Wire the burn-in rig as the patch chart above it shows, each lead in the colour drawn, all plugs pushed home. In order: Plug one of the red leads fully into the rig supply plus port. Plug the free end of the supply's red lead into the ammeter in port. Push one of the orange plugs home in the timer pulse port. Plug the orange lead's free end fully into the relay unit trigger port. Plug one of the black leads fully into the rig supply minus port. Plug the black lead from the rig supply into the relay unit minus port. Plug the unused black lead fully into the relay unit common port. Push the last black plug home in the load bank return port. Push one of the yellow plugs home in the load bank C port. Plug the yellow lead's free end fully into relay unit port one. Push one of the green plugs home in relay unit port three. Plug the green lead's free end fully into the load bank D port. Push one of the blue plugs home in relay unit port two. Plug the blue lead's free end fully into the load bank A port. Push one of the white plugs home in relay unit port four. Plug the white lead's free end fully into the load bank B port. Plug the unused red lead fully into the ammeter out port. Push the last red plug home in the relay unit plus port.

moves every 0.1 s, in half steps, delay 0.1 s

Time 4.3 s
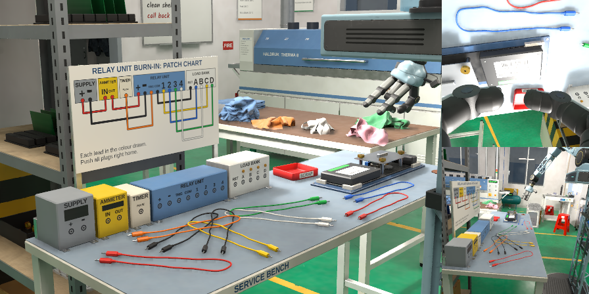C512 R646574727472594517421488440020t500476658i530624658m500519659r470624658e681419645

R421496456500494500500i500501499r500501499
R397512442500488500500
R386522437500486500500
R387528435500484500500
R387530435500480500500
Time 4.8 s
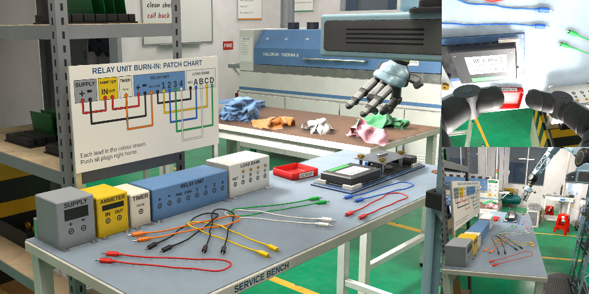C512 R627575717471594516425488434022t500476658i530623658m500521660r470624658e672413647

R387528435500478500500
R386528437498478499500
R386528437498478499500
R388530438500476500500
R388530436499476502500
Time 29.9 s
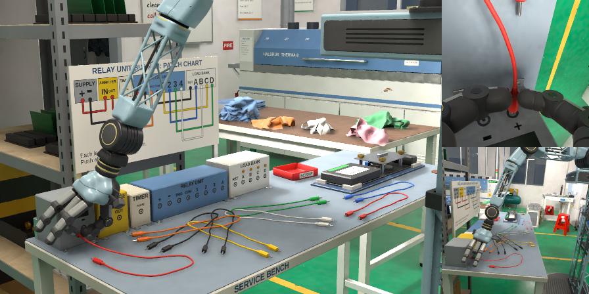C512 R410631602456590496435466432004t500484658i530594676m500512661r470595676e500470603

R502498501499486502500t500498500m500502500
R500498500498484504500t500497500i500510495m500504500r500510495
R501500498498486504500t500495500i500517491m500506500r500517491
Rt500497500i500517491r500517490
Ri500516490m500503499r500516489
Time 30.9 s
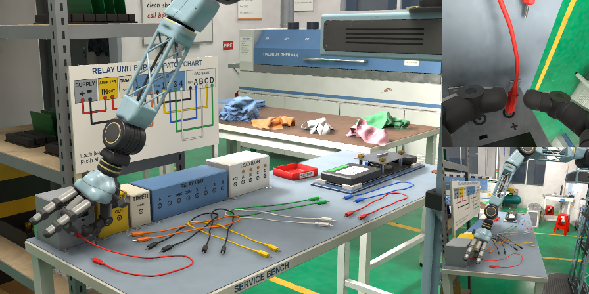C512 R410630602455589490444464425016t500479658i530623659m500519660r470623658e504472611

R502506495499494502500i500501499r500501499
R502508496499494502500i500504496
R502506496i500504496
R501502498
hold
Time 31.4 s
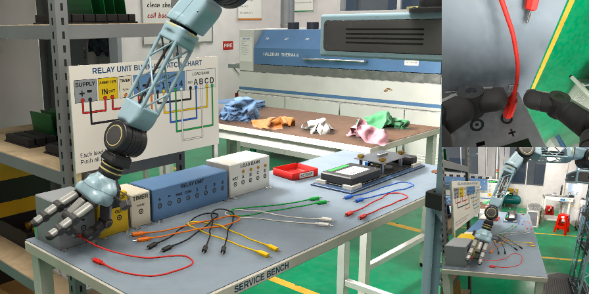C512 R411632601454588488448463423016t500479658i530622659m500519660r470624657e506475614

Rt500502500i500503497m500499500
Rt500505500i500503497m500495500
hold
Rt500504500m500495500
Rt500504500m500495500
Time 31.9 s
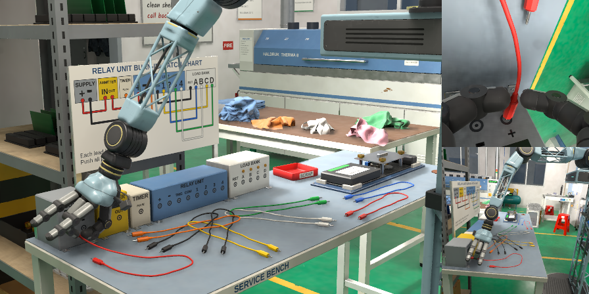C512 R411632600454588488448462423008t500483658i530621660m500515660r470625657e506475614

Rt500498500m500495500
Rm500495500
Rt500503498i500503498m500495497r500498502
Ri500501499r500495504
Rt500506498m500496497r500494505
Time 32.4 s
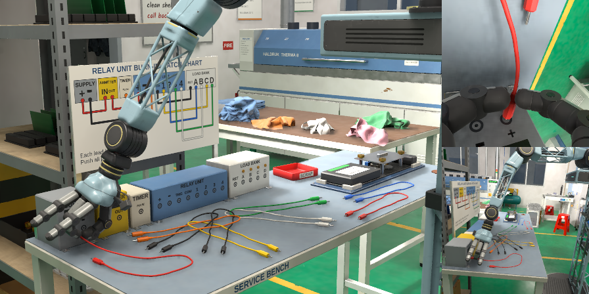C512 R411632600454588488448462423004t500483658i530622660m500510660r470624658e506475614

Ri500497502m500495497r500494505
Rt500505498i500495504m500494497r500495504
R499500502t500506497i500494505m500493496r500495504
R498500504i500494504m500492496r500496503
R497498507t500507497i500496503m500491495r500497502
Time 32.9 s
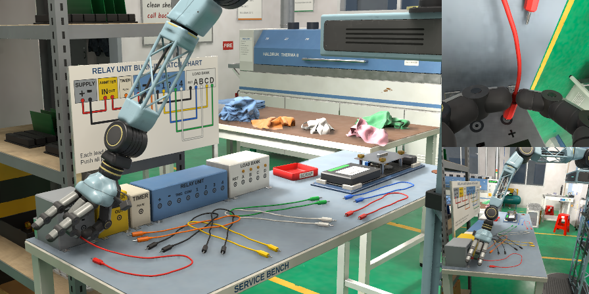C512 R411632601454588488448462423003t500484658i530617664m500511660r470615665e506475614

R495498511t500507496i500497502r500497502
R492498514t500508496i500498502m500489494
R491496516
R488494517t500508496i500497502m500488493r500498502
Ri500499500m500487493r500497502
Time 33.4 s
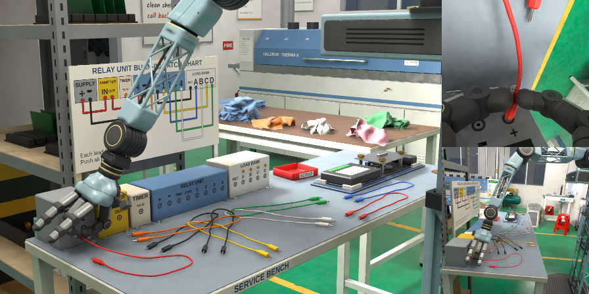C512 R410632601455588487448462423002t500485658i530612667m500511660r470612667e506476614

Rt500509495m500486492r500497502
Ri500498501m500485492r500499501
Ri500497502m500484491r500498501
Rt500510494i500496503m500484490r500498501
Rt500508495i500499501m500486492r500500499
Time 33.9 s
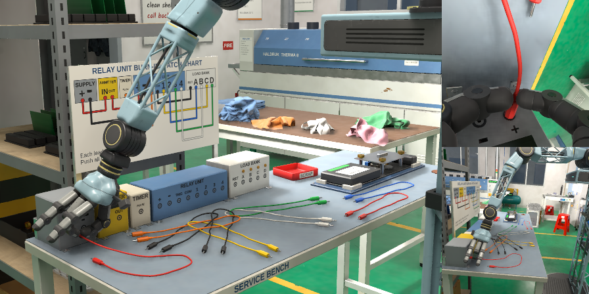C512 R410632602455588487448462423002t500485658i530609669m500511660r470608669e506476615

R498498505t500502497i500507495m500495495r500508494
R500498504t500493500i500514489m500506499r500514490
R501498503t500491501i500515489m500510500r500513491
Rt500490502i500510492m500511501r500510492
R503500497t500495500i500505496m500507501
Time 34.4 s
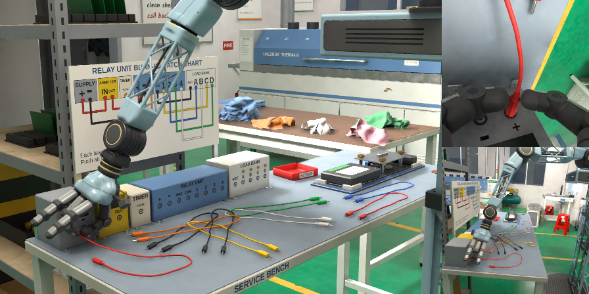C512 R410632603454588488448462423015t500480658i530622659m500518660r470622660e506475615

R506496496m500502500r500502498
R511490496
R519482491501502498500
R530472481503504497500
R537472466510506493500
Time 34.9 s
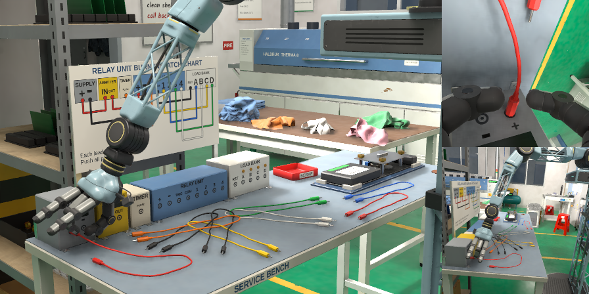C512 R413629601455588488448463423022t500476658i530625657m500522660r470625657e506472615

R536484457513508490500
R531494455515510487500
R528498456515510487500
R528496456516510488500
R533502451516508488500
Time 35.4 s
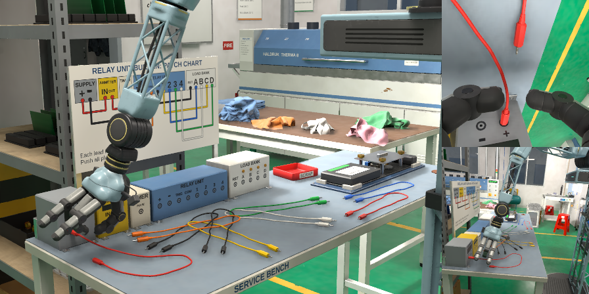C512 R421626591461592500439475424022t500476658i530625657m500522660r470625657e497458594

R531504444515508487500
R531506444514510489500
R524504456
R516502470
R509502489
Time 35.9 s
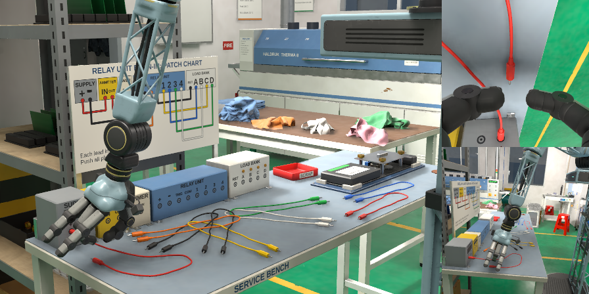C512 R428627580469594512433487427022t500476658i530625657m500522660r470625657e491454562

R505502493501500498500
hold
hold
hold
hold
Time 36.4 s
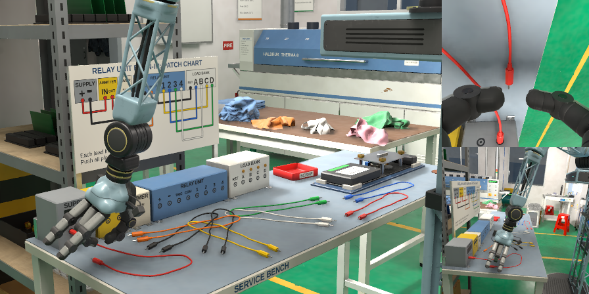C512 R429627578469594512433488427022t500476658i530625657m500522660r470625657e490455559

R500514500
R497530501t500503500m500498500
R499546502500502500500t500502500
R499548502t500505498i500496503m500494497r500496503
R500544500t500499500i500499500m500499500r500501500
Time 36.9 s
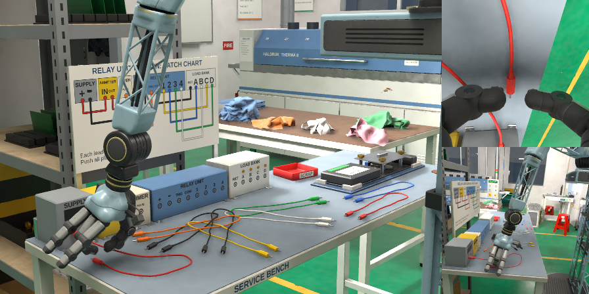C512 R429634579470595512432488427019t500478657i530625657m500520660r470624657e490460559

R500534500t500502499i500498502m500495498r500498502
R502524501t500499501i500503498m500501501r500502498
R500514500t500501500i500501500m500498500r500500501
R500508500t500500501i500501499m500502502r500502499
hold
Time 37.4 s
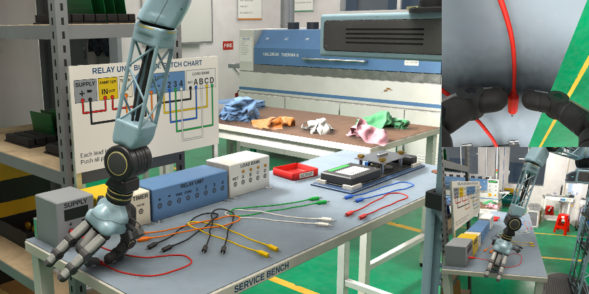C512 R428641579469594512432488427014t500479657i530624658m500517659r470624658e489468559

Rm500502501
hold
Rt500499502
hold
R503502497r500502498
Rt500503501m500496500
Rt500504501m500495500
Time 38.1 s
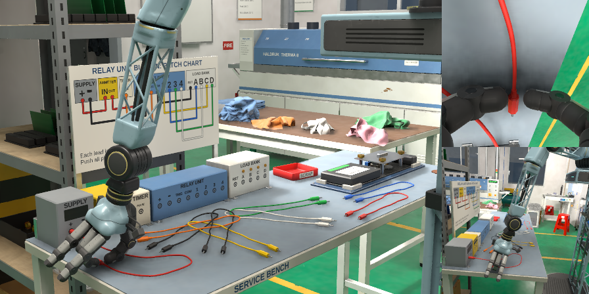C512 R429640579470594512432488427016t500480657i530625657m500519660r470623658e489468558

Rm500495500r500502498
Rt500504501m500495500
Rm500495500r500502498
Rt500503501m500495500
Rt500500499i500499501m500496498r500502498
Rt500505496i500495504m500489493r500499501
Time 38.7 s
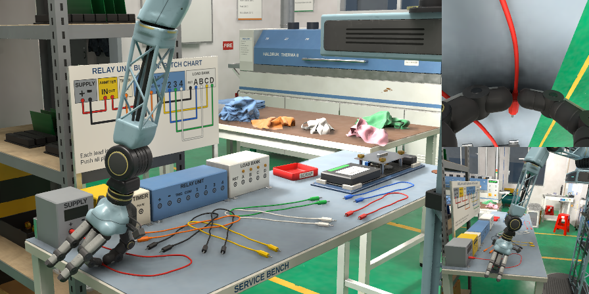C512 R429640579469594512432488427004t500485658i530625657m500512661r470622659e489468559

Rt500509494i500493506m500483489r500496504
Rt500510494i500492506m500482488r500492506
Rt500512494i500492506m500480488r500491507
Ri500492506r500492506
R503496499i500492505r500492505
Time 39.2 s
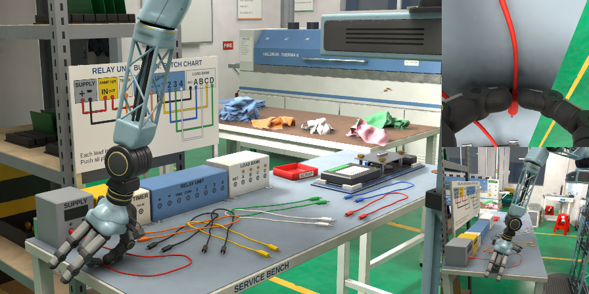C512 R429641578469594512432488427004t500484658i530615665m500512661r470613666e489468559

R503490499t500512493i500492505r500495503
R500480500497500503500t500511494i500492505m500483489r500496503
R499468502492500508500t500507495i500492505m500488493r500493504
R500462504489500510500t500506496i500492505m500490494r500495503
R501464503489500510500t500508495i500493504m500488493r500501499
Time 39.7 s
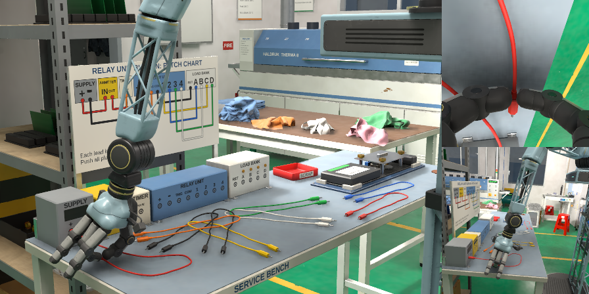C512 R429636578466594510433483428004t500484659i530602673m500511661r470603674e490464564

R500470500492500508500t500509494m500486491
R499480497t500508495i500498501m500487492
Rt500506496i500499500m500491494
R500496500498500499500m500491495
Ri500499500
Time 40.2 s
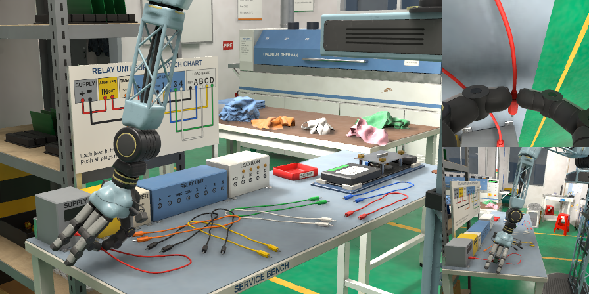C512 R429631578463593506434478429004t500484658i530597676m500511661r470602674e492458575

Ri500498501
hold
R500498500
R499482502
R500462511
R509442539497500503500
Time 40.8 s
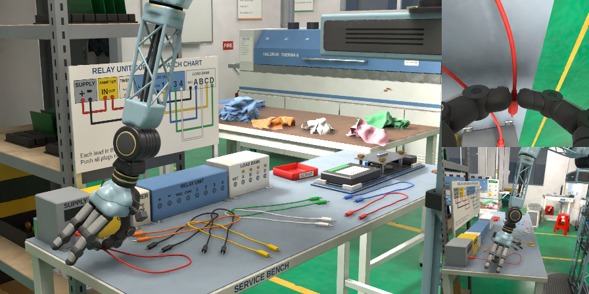C512 R429630578463593505433477429004t500484658i530595677m500511661r470602674e492457576

R525440572494500504500
R536464597491502505500t500507496m500490494
R542496599489500506500t500508495m500488493e555502649
R540522598489500506500t500510494m500485491e556534645
R530536605489500506500t500511493m500484490e561548636
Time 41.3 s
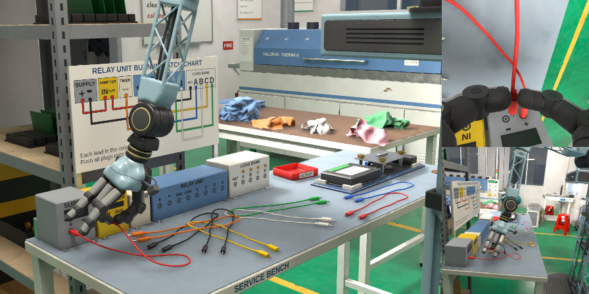C512 R435620595460592501434472430004t500484658i530595677m500512661r470602674e501448600

R517542599489500504500t500512492m500482488e555558614
R498540578m500481488e540558579
R486530546e524546545
R486520522
R492508509t500511493m500483490
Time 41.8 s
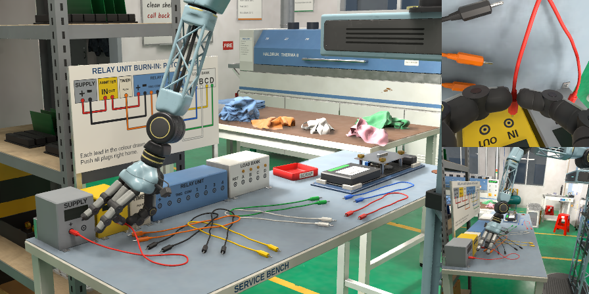C512 R437629615458590495435466432004t500484658i530594677m500511661r470602674e511460623

R498502504t500509495i500499500m500487493
Rt500506496m500491495
R500500500
hold
Ri500501500
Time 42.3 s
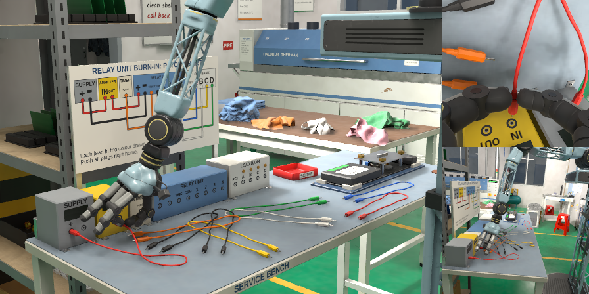C512 R436630617457590495435466432004t500484658i530593677m500512661r470602674e512462624

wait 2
R496498505
R492496509
R488496512
R488498512
R489502510
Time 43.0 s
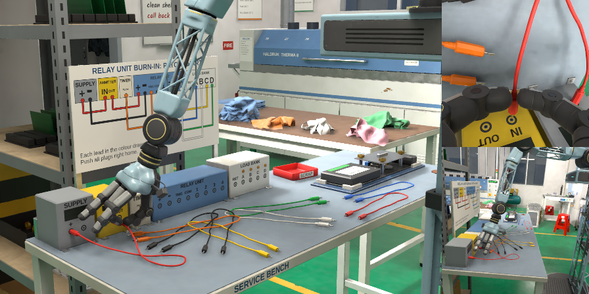C512 R434629618457590495435466432004t500484658i530594677m500512661r470602674e512462624

R490504509
R492504508
R492500508
R495498507
R494496508
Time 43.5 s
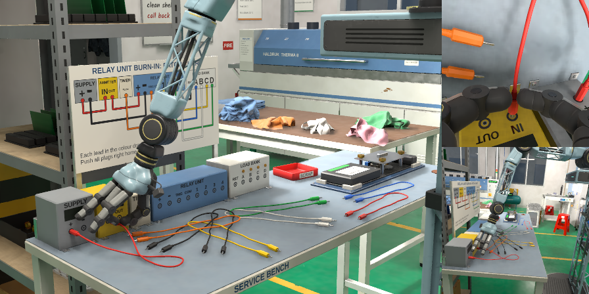C512 R432630620458590495435466432004t500484658i530594677m500512661r470602674e513464625

R495498507501500503500t500507495i500500499m500489494
Rt500509495m500487493
Rt500510494m500486492
Rt500511493i500501500m500484490
Rt500512492m500482489
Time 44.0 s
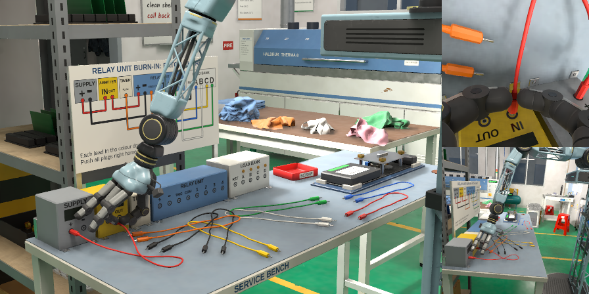C512 R432630621457590495435465432004t500484658i530595676m500512661r470602674e513465625

Rm500481488
hold
R497500503
R493500506
R492500508
hold
R496498505
hold
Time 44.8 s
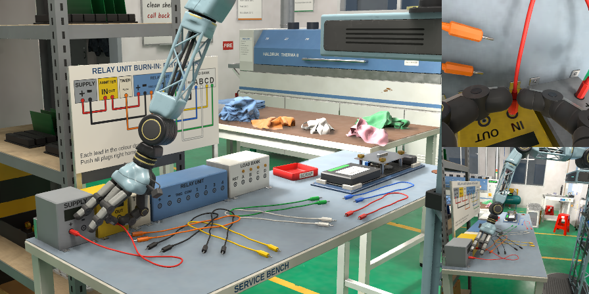C512 R431630621457590495435465432004t500484658i530595676m500512661r470602674e513465626

hold
R499498502t500507496m500489494r500503498
R502498501500500500500t500501500m500499500r500501500
R503498499500496500500t500499500m500501500
R503498499499490502500
R502500501498484504500t500498500m500502500r500501500
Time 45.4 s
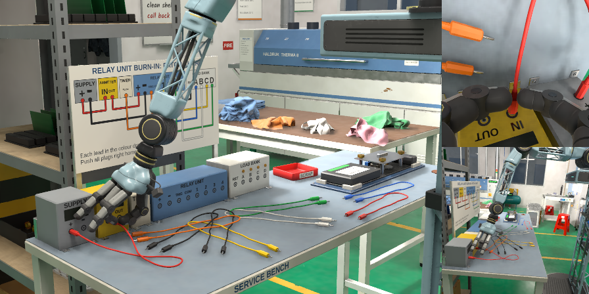C512 R431630621457590495437466431005t500484658i530595676m500512661r470602674e513465626

R501500503498484505500t500497500i500507497m500504500r500505497
R499500502498488504500t500494499i500517491m500506499r500512492
Rt500496500i500520488r500515489
Rt500498500i500519487
Ri500512490r500505496
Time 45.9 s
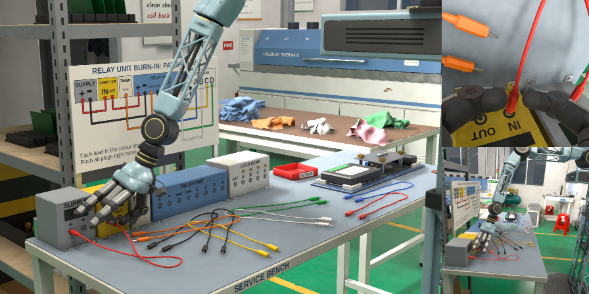C512 R431630621455589490444464425015t500479658i530612667m500518660r470615665e519468633

Ri500509493r500505496
R501500498r500505496
R499502497499496502500i500503497
R497506497499494502500i500501499r500505495
R496510500499494502500r500504496
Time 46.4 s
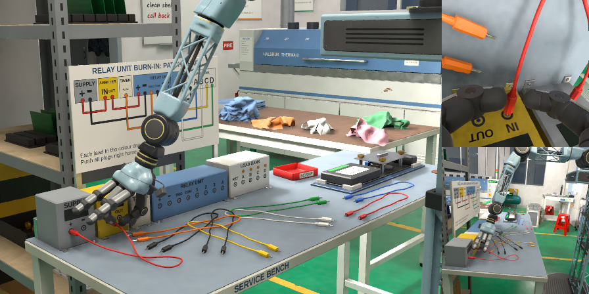C512 R431630621455589489446463425016t500479658i530623658m500519660r470621660e520469634

R496510498499496502500r500504496
Rr500503497
hold
hold
R500500500t500504500m500496500r500505495
Rt500505500m500495500
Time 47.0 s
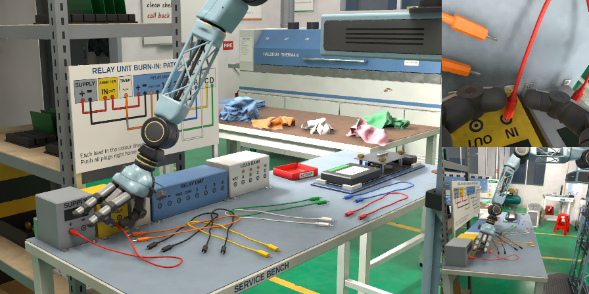C512 R430632620454588487448462423016t500479658i530625657m500519660r470619662e521472636

Rt500505500m500495500
Rt500504500m500495500
Rt500498500m500495500
Rt500499499m500499499
Rt500506496i500497503m500490494r500503497
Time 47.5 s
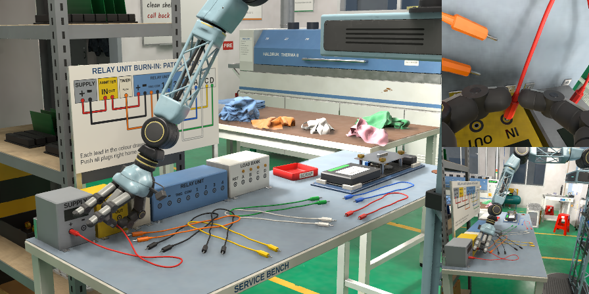C512 R430632620454588487448462423006t500483659i530625657m500513661r470619662e521472636

Rt500513493i500493506m500482488r500499500
Rt500517490i500493506m500475483r500496503
Rt500516490i500492506r500495504
Rt500516490i500492506r500496503
Rt500517490i500492506m500476483r500498502
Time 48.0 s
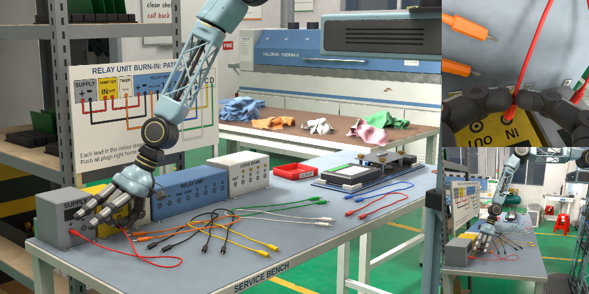C512 R430632620455588487448462424002t500484657i530617663m500510659r470612668e521473636

Ri500492505r500498501
Ri500492505m500475483r500498501
R498498504i500492505
R498498505i500492504r500502499
R496498509502498501500
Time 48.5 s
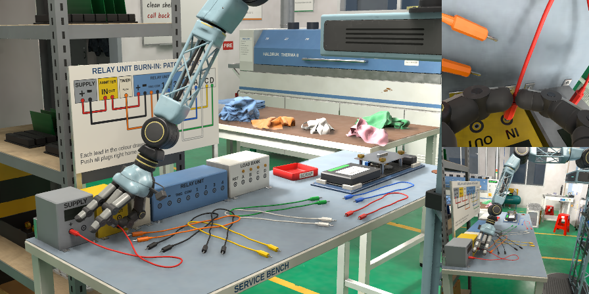C512 R430632620455588487448462424002t500485658i530605672m500510660r470604673e521473636

R494496513
R491496516t500517489i500495502m500474482
R490496518
R490496517
hold
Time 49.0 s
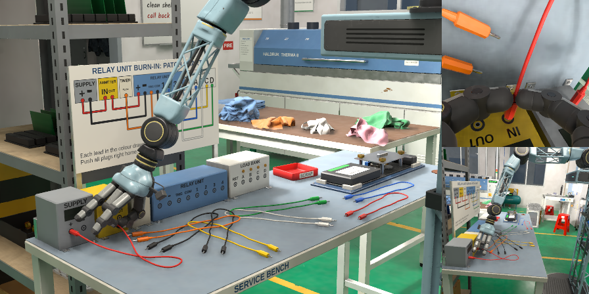C512 R430632621455588487449462423002t500485658i530596675m500510660r470607671e522473636

R493496512
hold
hold
R497496507t500515490i500502499m500477484r500503498
R499496506t500505496i500513493m500490492r500505496
R500498504t500494500i500525484m500505498r500513490
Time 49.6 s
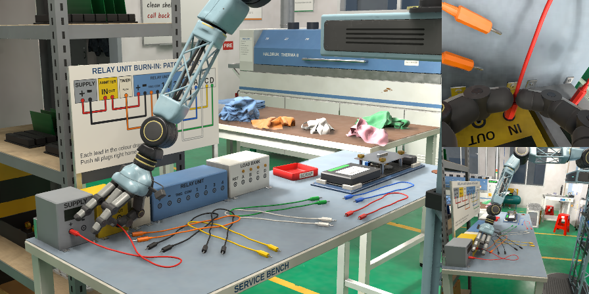C512 R430632622455588487449462423001t500485658i530595676m500510660r470607671e522473637

R503498503t500490501i500521487m500511500
R504498502t500490502i500514490m500512501r500512491
R505498498t500494501i500508494m500508502
R506494496500498500500t500498500i500506495m500503501
R512486499500494500500t500500499r500505496
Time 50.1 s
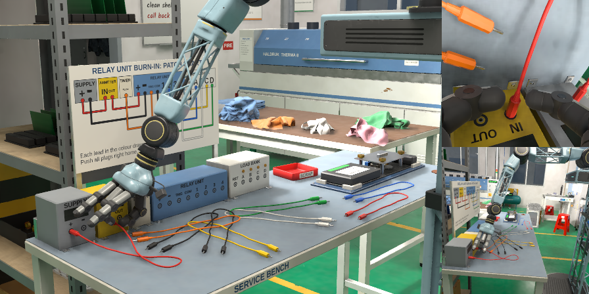C512 R430632622454588488448462423022t500476659i530621660m500522660r470619662e522473637

R525476502506478496500r500505496
R537470505514460493500m500499500
R542474510522448490500r500502498
R546486516526444490500r500502498
R547498523526446492500
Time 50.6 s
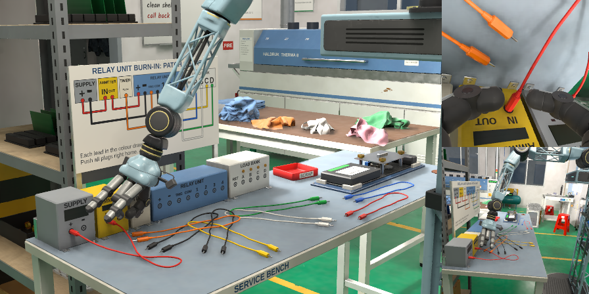C512 R437626623461591485467472410022t500476658i530625657m500522660r470623659e525466639

R547504527522450494500r500503497
R538506523514466498500
R527504518507480499500
R514504508
hold
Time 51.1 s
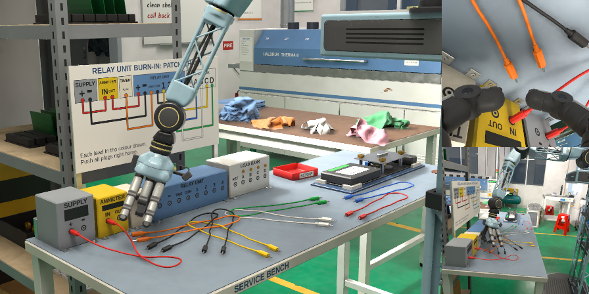C512 R447627629469594488501488401022t500476658i530625657m500521660r470622659e527462641

hold
hold
R500514500t500502500m500498500r500503498
R500530500t500505500m500495500
R500546500500498500500m500495500
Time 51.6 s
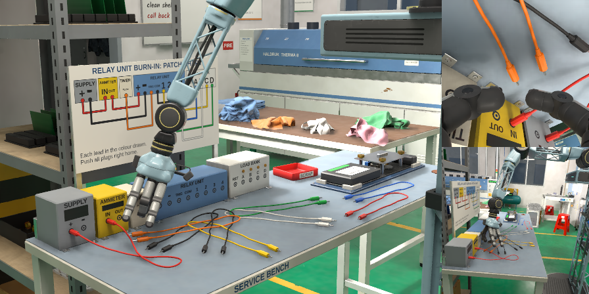C512 R448628629469594488502488401021t500477658i530625657m500521660r470623659e527463642

R498548504t500504500m500495500
R502544501t500503500
R499534502t500500499i500499501m500497499r500500501
R500524500t500504498i500494505m500492496r500495505
R500516500t500502500i500501500m500501500r500499500
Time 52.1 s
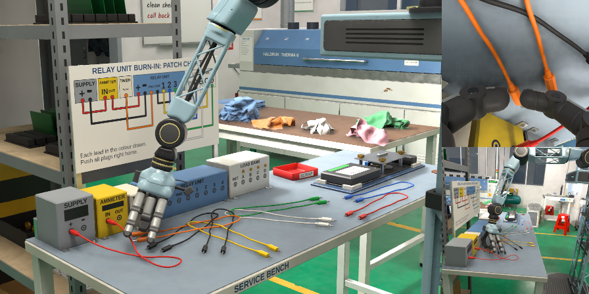C512 R447639629470594487503488401010t500482658i530625657m500515660r470625657e527474642

Rt500501500i500500501m500498499r500499500
R502504501t500501501i500503497m500504503r500504496
R500502500i500501499r500505496
Rt500503499i500499500m500497499r500504496
Ri500499500m500494497r500501499
